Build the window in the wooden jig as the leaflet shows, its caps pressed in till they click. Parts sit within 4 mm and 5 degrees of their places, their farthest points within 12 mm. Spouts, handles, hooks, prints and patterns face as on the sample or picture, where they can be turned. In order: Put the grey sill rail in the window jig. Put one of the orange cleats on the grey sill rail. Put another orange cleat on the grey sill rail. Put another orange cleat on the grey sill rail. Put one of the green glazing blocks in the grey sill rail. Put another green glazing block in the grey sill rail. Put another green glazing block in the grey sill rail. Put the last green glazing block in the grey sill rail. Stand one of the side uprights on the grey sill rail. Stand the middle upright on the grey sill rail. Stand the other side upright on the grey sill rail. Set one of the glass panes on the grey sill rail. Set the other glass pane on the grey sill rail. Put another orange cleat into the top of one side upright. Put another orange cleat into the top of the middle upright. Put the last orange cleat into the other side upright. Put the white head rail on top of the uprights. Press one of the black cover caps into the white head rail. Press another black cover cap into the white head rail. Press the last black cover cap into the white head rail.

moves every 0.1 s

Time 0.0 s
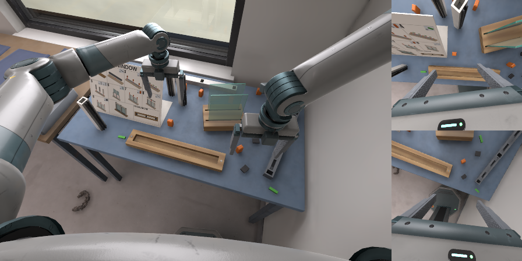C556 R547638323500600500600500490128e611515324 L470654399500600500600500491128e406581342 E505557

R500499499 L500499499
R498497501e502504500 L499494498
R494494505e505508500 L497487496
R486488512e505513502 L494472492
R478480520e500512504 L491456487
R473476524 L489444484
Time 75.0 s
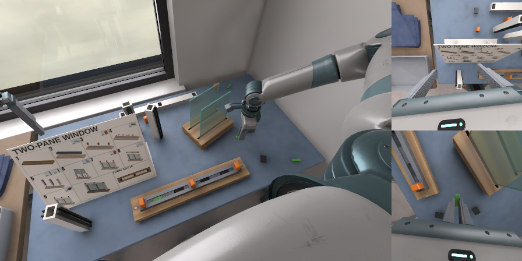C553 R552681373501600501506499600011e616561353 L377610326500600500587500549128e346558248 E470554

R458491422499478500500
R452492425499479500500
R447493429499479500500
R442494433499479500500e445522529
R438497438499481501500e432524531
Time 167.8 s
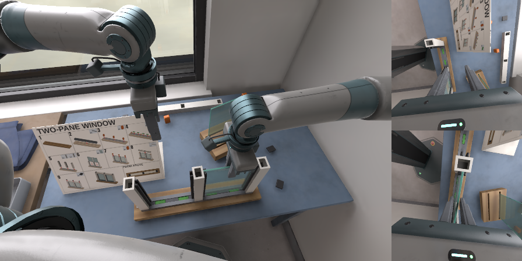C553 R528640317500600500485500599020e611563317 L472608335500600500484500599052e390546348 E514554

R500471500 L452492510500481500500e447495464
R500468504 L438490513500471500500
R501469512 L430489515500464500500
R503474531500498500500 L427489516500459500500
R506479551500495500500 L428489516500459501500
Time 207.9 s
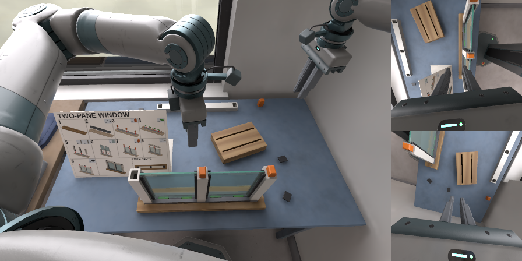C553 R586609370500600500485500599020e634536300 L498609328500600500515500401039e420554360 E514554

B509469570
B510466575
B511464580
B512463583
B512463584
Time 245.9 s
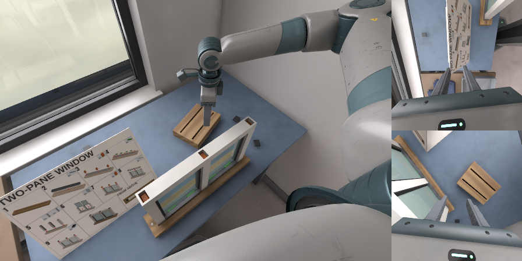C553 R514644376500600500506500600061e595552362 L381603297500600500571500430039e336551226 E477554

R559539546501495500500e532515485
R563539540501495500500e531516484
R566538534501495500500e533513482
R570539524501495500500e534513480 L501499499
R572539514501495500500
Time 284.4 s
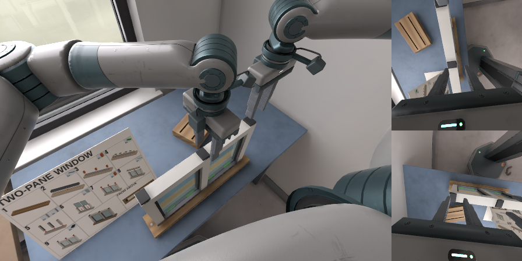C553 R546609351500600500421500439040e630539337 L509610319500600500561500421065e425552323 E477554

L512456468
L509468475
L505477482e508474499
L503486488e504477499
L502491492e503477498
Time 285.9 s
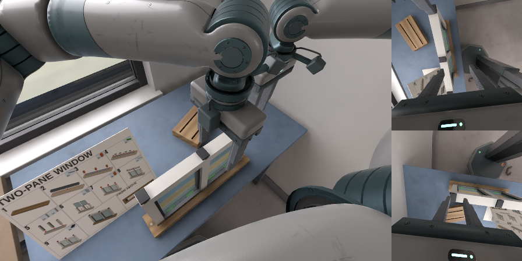C553 R546609351500600500421500439040e629539337 L513596309500600500561500421080e429534322 E477554

hold
hold
hold
hold
hold
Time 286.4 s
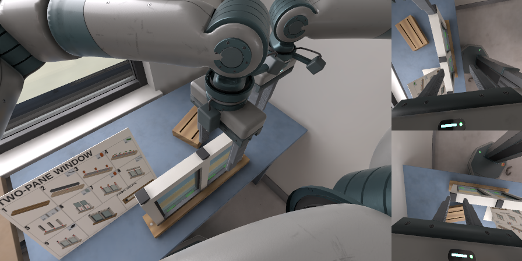C553 R546609351500600500421500439040e629539337 L513596309500600500561500421080e429534322 E477554

done
